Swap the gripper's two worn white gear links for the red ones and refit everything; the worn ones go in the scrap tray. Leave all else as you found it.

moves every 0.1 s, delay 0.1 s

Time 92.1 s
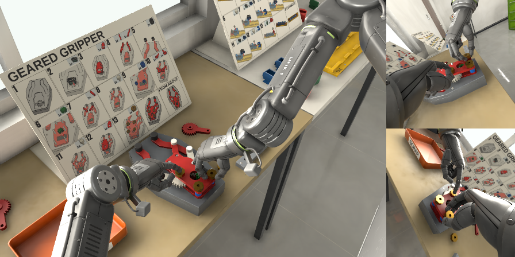C546 R513658364503600500400503509014t513527604i520553604m505555605r492534550l482533545e586580409 L487660355532594509460522411000t527435579i524408602m504467553r492468549l481468546e469623258

R500499502498443503500e511493500
R498499503498451503500
R497499503499451502500t499508498m500493498r500501498l500501499 Li497507502
R497499502499446501500
R498499501498438501500 Li498507502
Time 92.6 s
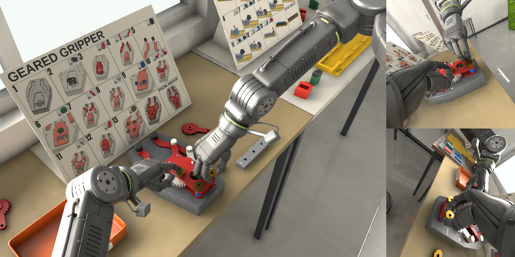C546 R513658365501600502428503430015t515526604i520553605m506554605r492536547l482535543e589584410 L487660355532594509460522411000t527435579i523407602m504467553r492468549l481468546e469623258

R499499500497431500500t495510497e470539499
R499500500497426500500
R499500499498423500500e444515483 Li498507502
R498499498498429500500e444499478
R498499498498451500500
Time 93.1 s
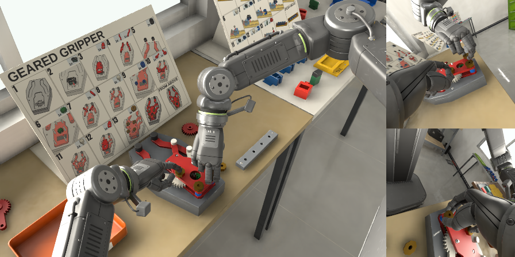C546 R513658365500600501509502400015t514527604i520553605m506555605r492536547l482535543e574594407 L487660355532594509461522411000t527435579i524408602m504467553r492468549l481468546e469623258

R498499498499474499500
hold
Rt495509497i500497499
R499499498500499500500
hold
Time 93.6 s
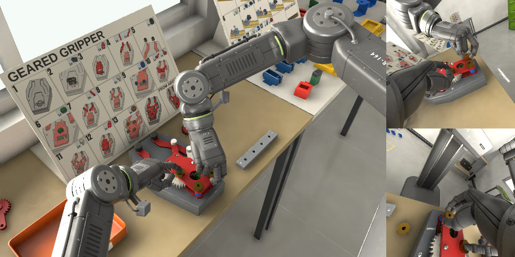C546 R513658365500600500541500409015t514526604i520553605m506554605r492536547l482535543e568593404 L487660355533594509461522411000t527435579i524408602m504467553r492468549l481468546e469623258

hold
R499500498500502500500m500495499
R499499498500504500500t498504499i500499500m500498499
R499499498500507500500t500499500i500501500m500500499e503497501
R499498499500514500500m500501500
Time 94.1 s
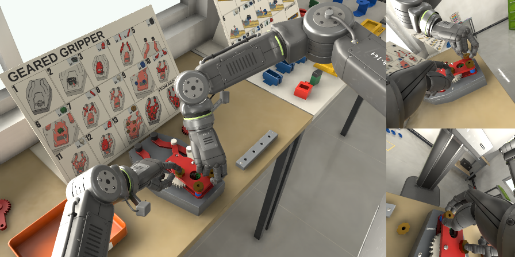C546 R513658365500600501539500408016t514525604i521553605m506555605r492536547l482535543e569593405 L487660355533594509461522411000t527435579i524408602m504467553r492468549l481468546e469623258

R499498499500532500500t500499500i500502500m500502500
R500498499500553500500t499498500i500503500m500502500e537490514
R500498500500568500500t499498500m500502500 Li497507503
R501497500499574501500e546473510
R501497500498570501500e539471505
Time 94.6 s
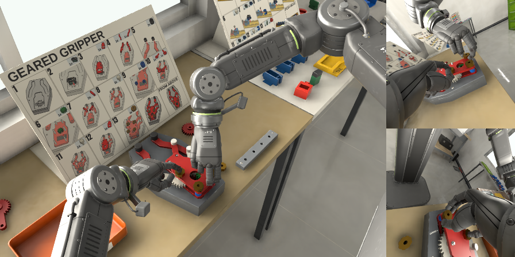C546 R512657365501600502482502402022t513522604i521556605m506557605r492536547l482535543e582588409 L486660355533594509460522411000t527435579i524408602m504467553r492468549l481468546e469623258

R501497499498564502500t500499500r500498502l500499502
R499498498498556502500m499501500
R500498498499545501500r500500501e487438473
R502498497499535500500i500501500r500500502l500500501e489457480 Li497506502
R503498497499529500500l500500501
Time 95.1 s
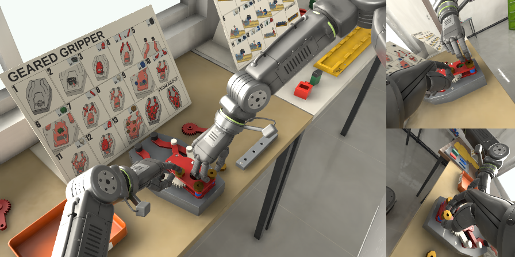C546 R512657365501600501414501450024t513521604i521557605m505558605r492535549l481534545e584568403 L486660355533594509460522411000t527435579i524407602m504467553r492468549l481468546e469623258

R502499498499527500500l500500502e512523513
R500499500499527501500t499499500r500500502l500500502e517539520
R499500501500533501500i499501501l500500502e512546519
R499500502501548500500r500500502
R499499501501562500500r500500504l501499503
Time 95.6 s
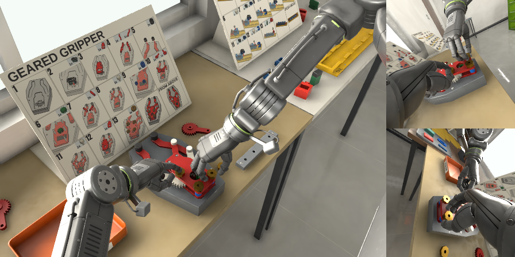C546 R513657364502600500400502491026t513520604i520559605m505558605r492534552l481534547e588580409 L487660355533594509460522411000t527435579i524408602m504467553r492468549l481468546e469623258

R499499500501573501500e454511490 Li497506501
R499499499501577502500r500500502e435485473
R499500498501578501500e423460452
R500500499502578500500e422445434 Li497507502
R501500500503578499500e429442421 Li497506502
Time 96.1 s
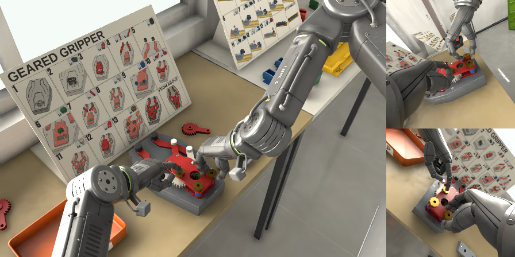C546 R512657364501600497433503574026t512520604i520559606m505558605r492534555l482533550e566574398 L487660355533594509460522411000t527435579i524408601m504467553r492468549l481468546e469623258

R501500501503569499500e446456428
R501499501503548500500
Li497508503
hold
hold
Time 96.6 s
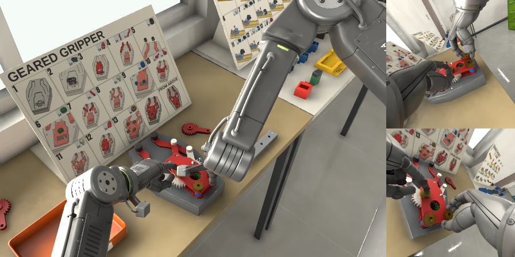C546 R512657364500600500500500600026t512520604i520558606m505558605r492534555l482533550e552563380 L487660355533594509460522411000t527435579i524407601m504467553r492468549l481468546e469623258

hold
R500500500500499500500t500502500i500497500m500499501
R500500500500497500500t500505500i500495500m500496501
R501500500500493500500t500505500m500495500
R501500500500486500500t500504499i500497499m500498499
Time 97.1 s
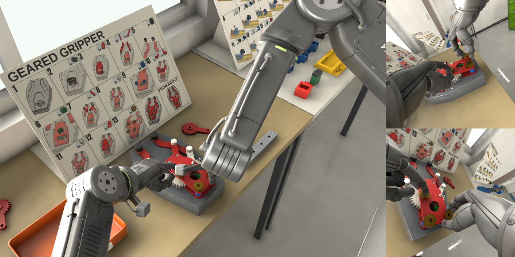C546 R512658364500600500497500600019t513523605i520555606m505556606r492534555l482533550e552563380 L487660355533594509460522411000t527435579i524407602m504467553r492468549l481468546e469623258

R501500500500467500500t501508498i500496498m500497498r500500498l500500499
R500500500500448500500t501512497i499493498m500495498l501500498e527498526
R501499500500432500500t501511497r500500497e542504541
R502499499499425500500l501500498e558524559 Li498509503
R502500499499423500500t499511497i500497499r500500498l500500498e573544569
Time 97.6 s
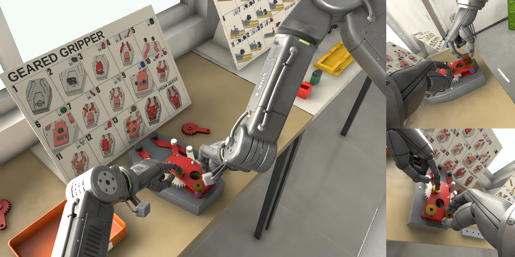C546 R512658364501600500435501576015t514525604i519552605m505554605r492534552l483533548e563564391 L487660355532594509460522411000t527435579i524407602m504467553r492468549l481468546e469623258

R502500500499423501500t498510497i500496499r500500498l500500498e580558565
R502500501500423502500m500495498r500500498l500500498e575558550
R502500502500425502500e559538531 Li497508503
R501500502499433502500r500500498l500500498
R500499502499442502500e512495501
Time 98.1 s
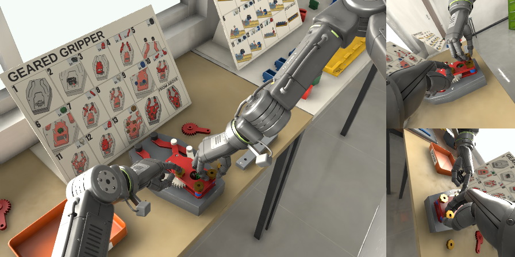C546 R513658364503600501404503473014t513527604i520552605m505555605r492534549l482533544e588580409 L487660355532594509461522411000t527435579i525408602m504467553r492468549l481468546e469623258

R498499503498450503500
R497499502499451502500r500501499l500501499 Li497507502
R498499502498446502500
R498499501498439501500
R499499500497432500500t496509497r499501499l500501499e470539499
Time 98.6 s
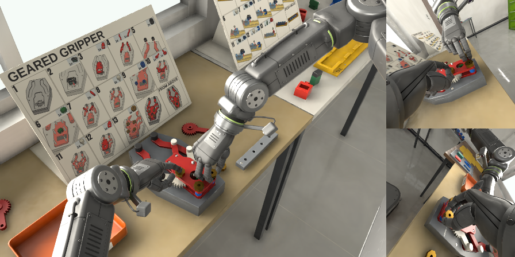C546 R513658365501600502440503420015t515526604i520553605m506554605r492535548l482534543e588588411 L487660355532594509461522411000t527435579i524408602m504467553r492468549l481468546e469623258

R499499499497427500500
R498499499498423500500e446517484
R498499498498428500500e443500478
R498499498498448500500
hold
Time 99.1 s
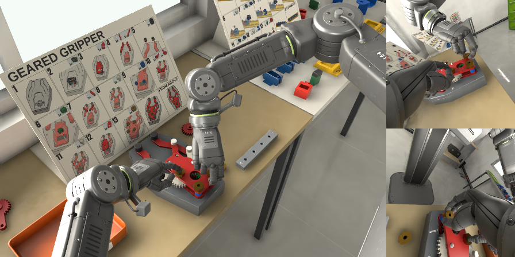C546 R513658365500600501531501405015t515526604i520553605m506554605r491535547l482535543e571594406 L487660355533594509460522411000t527435579i524408602m504467553r492468549l481468546e469623258

hold
hold
R499499498500499500500
hold
Rt496509497m500496499r500501499
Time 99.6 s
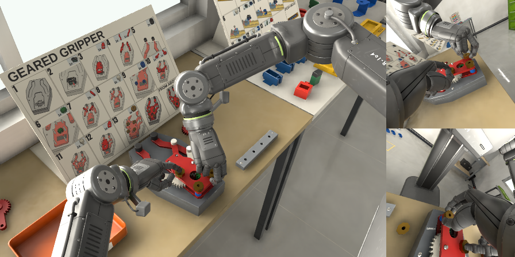C546 R513658365500600500541500409015t514526604i520552605m506554605r491535547l482535543e568593404 L487660355533594509461522411000t527435579i524408602m504467553r492468549l481468546e469623258

R499499498500501500500t498504499i500498500m500498500
R499499498500502500500t500501500i500501500m500501500r500499500 Li497506502
R499499499500506500500t500499500r500499501e500497500
R499498499500509500500t500499500i500502500m500502500
R500498499500525500500t499498500i500502500m500502500
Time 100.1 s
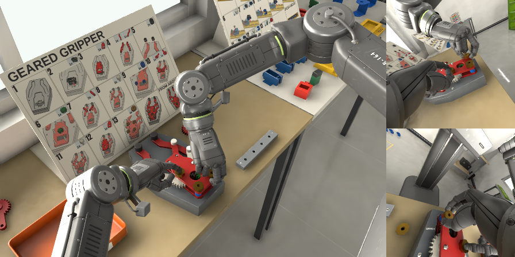C546 R512657365500600500535500406019t515523604i521555605m506556605r491535548l482535542e569592405 L486660355533594509461522411000t527435579i524408602m504467553r492468549l481468546e469623258

R500498499500545500500t499498500i500503500m500503500e532494513
R500498499500563500500m500501500e544486515
R501498500500573500500i500501500 Li497507502
R501498500499572501500
R501497499498567501500i500501500r500500501l500500501
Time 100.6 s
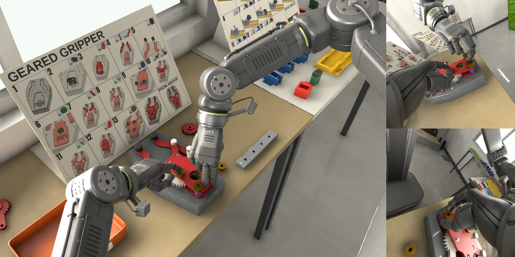C546 R513657365501600502460503408023t514522604i520557605m507558605r491535548l482535542e584586409 L487660355533594509460522411000t527435579i524408602m504467553r492468549l481468546e469623258

R499498499498560502500m499500500
R499498498498550501500t499500500r500500502l500500502e491436475
R501498497499539501500t499499500i500501500m500501500r500499504l500499503e486447475
R503498497499531500500t499499500e495477489
R502499497499527500500
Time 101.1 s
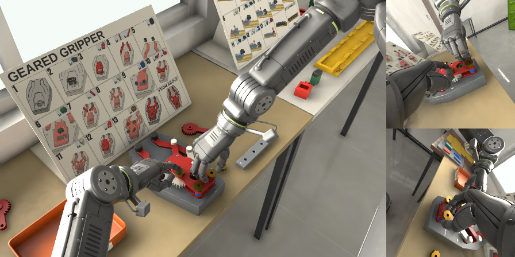C546 R512657364501600501411501454025t513521604i520558605m506558605r492534552l481534546e584567403 L487660355533594509460522411000t527435579i524407602m504467553r492468549l481468546e469623258

R501499499499527501500r500500502l501500501e516533518
R499499500500528501500l501500501e515543520
R500499501501541501500r500500502l500500502
R499499501501557500500r500500502
R499499501501570501500e463521496
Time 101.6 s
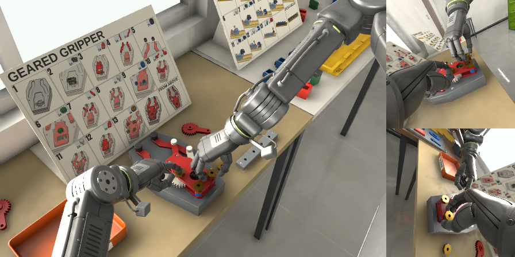C546 R513657364502600500400502501025t513521604i520558605m506558605r492534554l482534548e587581409 L487660355532594509460522411000t527435579i524408602m504467553r492468549l481468546e469623258

R498499500501576501500l500500501e442498481
R499500499501577501500e427470460
R500501498502577500500e421450440
R501501499503578500500l501500501e425441424
R501500501503576499500e438449422
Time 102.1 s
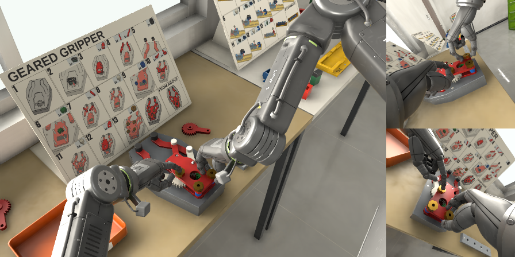C546 R512658364501600498461502592025t513521604i520558605m506559605r492534555l482533549e562571394 L487660355533594509460522411000t527435579i524407602m504467553r492468549l481468546e469623258

R501499501503558500500i499500500
R501498501502534500500i499501500l500499501e478484465
Li497508503
R501499501
hold
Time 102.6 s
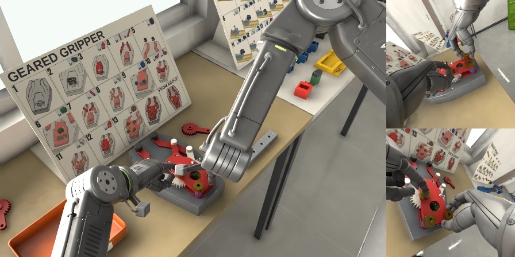C546 R512657364500600500500500600025t513521604i520559605m506559605r492534555l482533550e552563379 L487660355533594509460522411000t527435579i524408602m504467553r492468549l481468546e469623258

hold
hold
R501500500500499500500t499504500i500496500m499495500
R501500500500497500500
R501500500500493500500t500504500i500496500m500496500
R500500500500486500500i500500499m500499500l500500499
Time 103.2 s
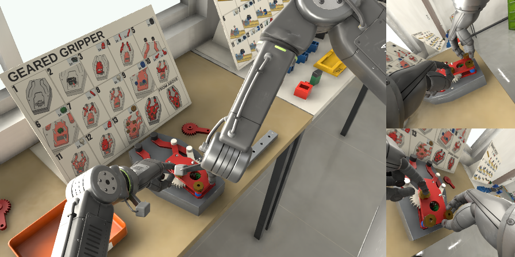C546 R512657364500600500498500600020t512524604i520556605m505556605r492534555l482533550e552563379 L487660355533594509460522411000t527435579i524407602m504467553r492468549l481468546e469623258

R500500500500467500500t501506498i500498499m500498498r500500498l500500498
R500500500500448500500t501508497i500497499m500496498l501500498e527499527 Li497508502
R501500500500432500500t500508497r500500498l501501498e542506542
R502500499499425500500t500508498i500497500m500496499r500500498l501501498e559526561
R502500499499423500500t498509498i499497500m500495499r500500498l501500498e573545570
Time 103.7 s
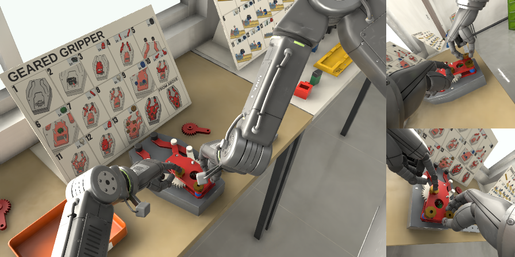C546 R512658364501600500443501582016t514526603i520553604m505554604r492534553l482533548e563564390 L487660355533594509460522411000t527435579i524407602m504467553r492468549l481468546e469623258

R502500500499423501500r500500498l500500498e580557566
R502500502499424502500i499496499m500494498r500500498l500500498e576558551
R502500502499425502500r500500498l500500498e559538531 Li497508503
R501500502499433502500i500497499r500500498
R500499502499442503500e514495502
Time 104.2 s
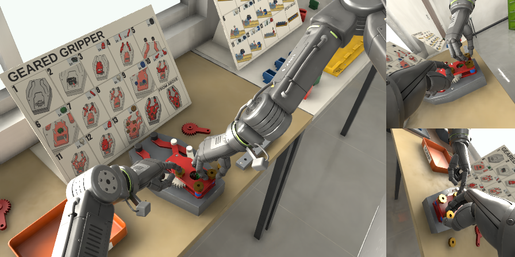C546 R513658364503600501402503481014t513527604i519553605m505555605r492534550l482533545e588580409 L487660355532594509460522411000t527435579i524408602m504467553r492468549l481468546e469623258

R498499503499450503500r500501498l500501499
R497499503499451502500
R497500502499446501500
R498500501498440501500
R498500500497432500500t495509497m500496499r500501499l500501499e473539500
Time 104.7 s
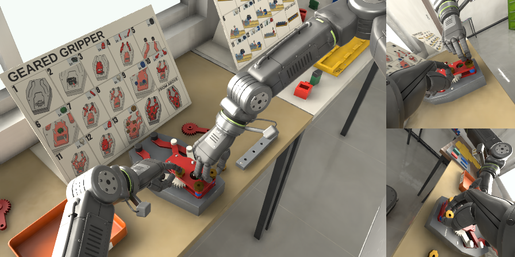C546 R513658365501600503440503420015t516526604i520553605m505554604r492535548l482534544e588588411 L487660355532594509461522411000t527435579i523408602m504467553r492468549l481468546e469623258

R499499500497427500500 Li498508502
R498499499497423500500t493508498i499496499e446517484
R498499498497427499500e441501477 Li498508502
R498499498498448499500
Li498507502
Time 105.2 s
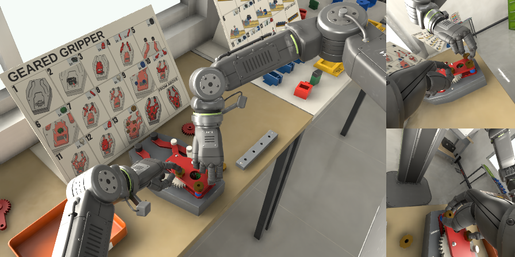C546 R513658365500600501526501403015t514526604i520553605m506555605r492535547l482535543e570594405 L487660356532594509461522411000t527435579i524409602m504467553r492468549l481468546e469623258

hold
R499500498500497500500
hold
Rr499501500
Rt498504499i500498500m500498500
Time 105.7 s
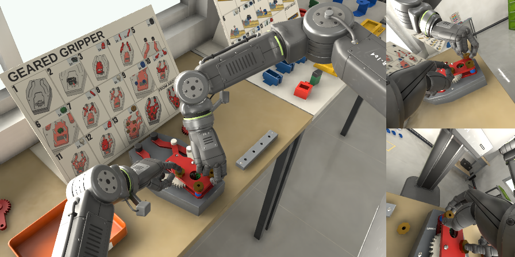C546 R513658365500600500541500409015t514526604i519553605m506555605r492536547l482535543e568593404 L487660356533594509461522411000t527435579i524408602m504467553r492468549l481468546e469623258

R498500498500502500500t500499500i500501500m500501500r500499500
R498499498500506500500r501499500
R499499498500510500500t499499500i500502500m500502500e505496502
R500498499500525500500t499498500i500502500m500502500 Li497507503
R501497499500545500500t499498500i500503500m500503500e533491513
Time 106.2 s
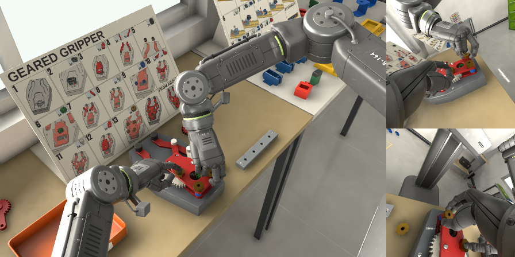C546 R512658365500600501534501406020t515523605i520555605m506556605r492535547l482535543e570592405 L486660355533594509461522411000t527435579i525408602m504467553r492468549l481468546e469623258

R501498500500563500500m500501500
R501497500499573500500t499498500i500501500r500500501l500500501e548478513
R501498500499572501500r499500503l500499503 Li497507502
R500497499498566501500r499499503l500499502e529465500
R499499499499560502500m499501500
